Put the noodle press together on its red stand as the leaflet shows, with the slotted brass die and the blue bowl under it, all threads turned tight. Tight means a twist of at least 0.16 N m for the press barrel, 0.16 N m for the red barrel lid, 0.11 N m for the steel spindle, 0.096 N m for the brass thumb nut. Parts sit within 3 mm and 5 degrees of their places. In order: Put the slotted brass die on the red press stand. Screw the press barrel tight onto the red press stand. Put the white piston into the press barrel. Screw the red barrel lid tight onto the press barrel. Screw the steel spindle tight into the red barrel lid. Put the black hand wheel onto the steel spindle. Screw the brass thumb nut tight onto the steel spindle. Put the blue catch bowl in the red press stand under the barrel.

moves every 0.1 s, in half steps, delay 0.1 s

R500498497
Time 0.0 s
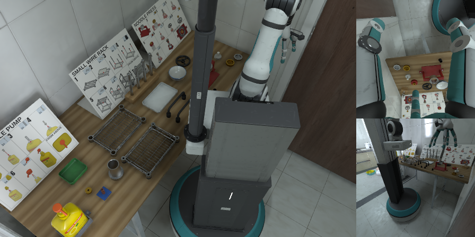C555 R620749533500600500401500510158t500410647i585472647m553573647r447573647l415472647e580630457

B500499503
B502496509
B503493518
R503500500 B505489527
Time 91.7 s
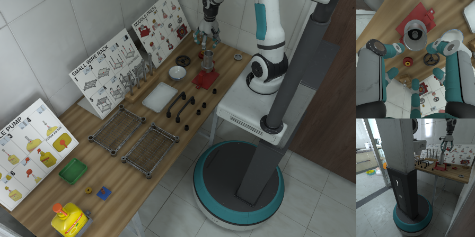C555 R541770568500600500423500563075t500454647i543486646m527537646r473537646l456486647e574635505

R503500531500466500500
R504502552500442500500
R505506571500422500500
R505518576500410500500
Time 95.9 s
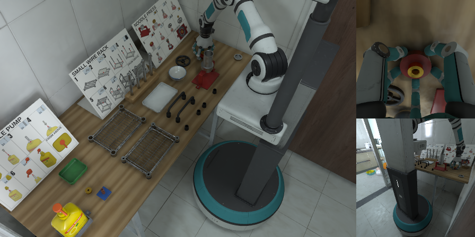C555 R542827606500600500504500400062t500463647i538488646m524532646r477532646l464488647e564684548

Ri496501501m497496500r503496500l505501500
Ri496501500m500499499r504495499l501500499
Rt500504499i497501499m497496499r503496499l504501499
Rt500508497i491503496m494491496r506492496l510503496
Rt500512496i486505494m490487494r509487494l516505494
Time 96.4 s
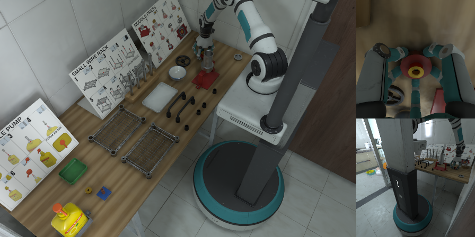C555 R542827606500600500504500400056t500465647i535488647m522530647r479529647l466489647e564684548

R500482497t500512495i484505493m490486493r510486493l517506493
R501452496t500512496i485505494m490486494l516506494
R501420486500496500500r510487494
R502394468500490500500
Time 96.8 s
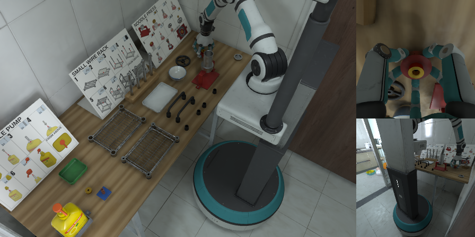C555 R542821606500600500504500400054t500466646i534489646m521529646r479528646l468489646e564680547

R501378454500488500500
R502376447500486500500
R503378443498486499500
R501378442498486499500
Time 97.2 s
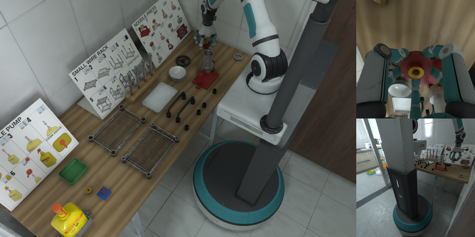C555 R542796596499600501514501401054t500466646i534489646m521529646r479528646l468489646e567659535

R500384433498484499500
R503400417498484499500
R504428400497484500500
R502460386497486500500
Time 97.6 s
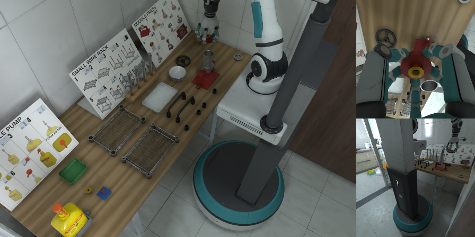C555 R543773580500600501525501403054t500466647i534489646m521529646r479528646l468489646e572641516

R503482392498488499500
R502490414498490499500
R502492447499494502500
R502496478
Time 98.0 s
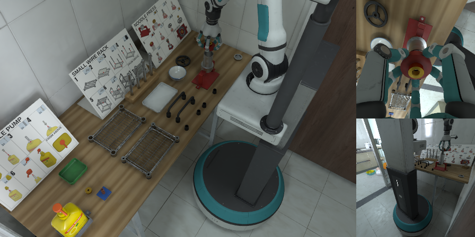C555 R543769560500600501533501406054t500466646i534489646m521529646r479528646l468489646e577632500

hold
hold
R502498501498500499500
R501502498
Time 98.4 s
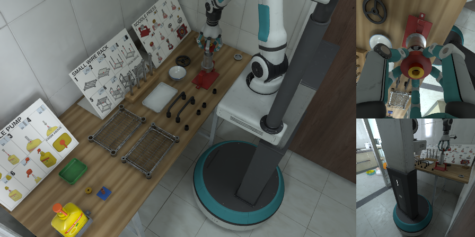C555 R543769558500600500533500406054t500466646i534489646m521529646r479528646l468489646e577631498

R500520500i486506495m491486494
R500540500
R500540503
R502530501
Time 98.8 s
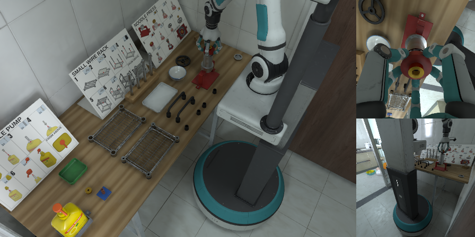C555 R543775558500600500533499406054t500466647i534489646m521529646r479529646l468489646e575633501

R503522500
R503518497
R503510497
hold
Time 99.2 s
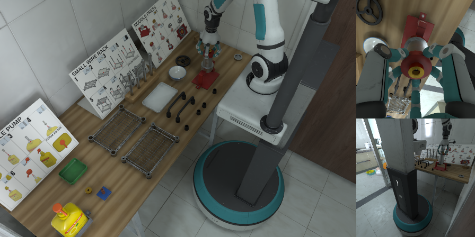C555 R543780559500600500533500406054t500466647i534489646m522529646r480528646l468489646e573635506

hold
R501500498500534500500
R501500498500568500500
R501500498500590500500
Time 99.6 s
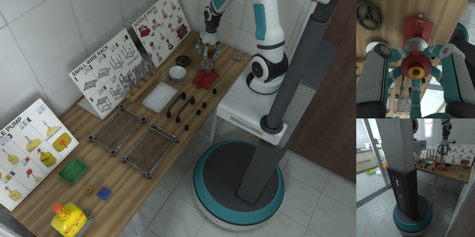C555 R543780559500600500516500401054t500466647i534489646m522529646r480529646l468489646e573635506

R501500498499600502500
R503500497499604502500
R503500497500606500500
R503500497500606500500
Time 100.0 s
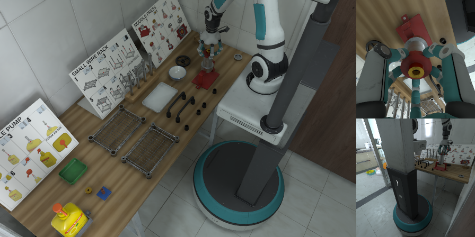C555 R543780559500600500445500416054t500466647i534489646m522529646r480529646l468489646e573635506

R503500497499604502500
R503500497499604502500
R503500497500606500500
R501500496500606500500
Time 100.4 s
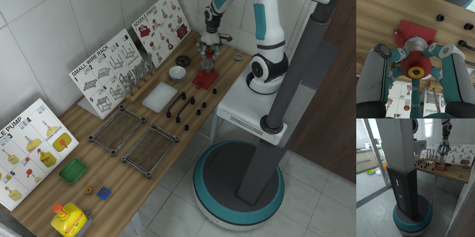C555 R544780559500600500402500480054t500466647i534489646m522529646r480529646l468489646e573635506

R501500496499604502500
R501500496499604502500
R501500496500606500500
R501500496500606500500
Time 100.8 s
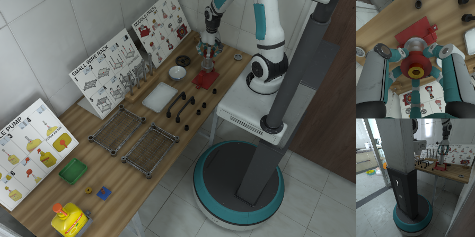C555 R544780559500600500417500556054t500466647i534489646m521529646r479529646l468489646e573635506

R501500496500604500500
R501500496502604501500
R500500497502604501500
R500500497499604502500
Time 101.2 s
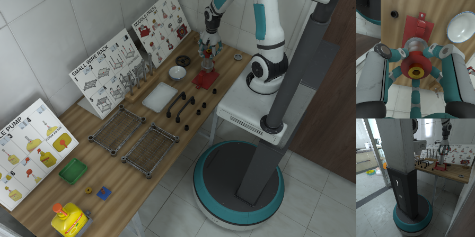C555 R544780558500600500481500598054t500466646i534489646m521529646r479529647l468490646e573635505

R500500497499604502500
R500500497500606500500
R500500497500606500500
R498500499500604500500
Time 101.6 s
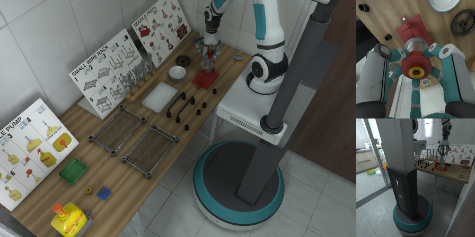C555 R543780558500600500556500583054t500467646i534489646m522530646r480529647l468490646e573635506

R498500499500604500500
R498500499500604500500
R500500500500604500500
R500500500500606500500i486506495m489486494l516505493
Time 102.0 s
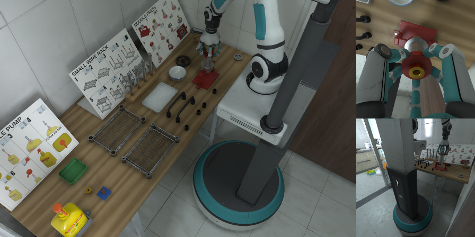C555 R543780558500600500598500519054t500467646i534489646m522530646r480529647l468490646e573635506

R501500498501606498500
R501500498500604500500
R501500498500604500500
R501498498500586500500
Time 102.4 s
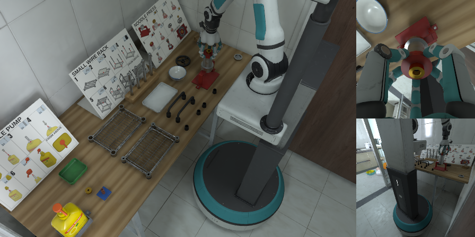C555 R543780559500600500582500443054t500467646i534489647m522530646r480529646l468490646e573635506

R501498498500544500500
hold
hold
Rt500509497i488505496m491489496r507489496l512504496
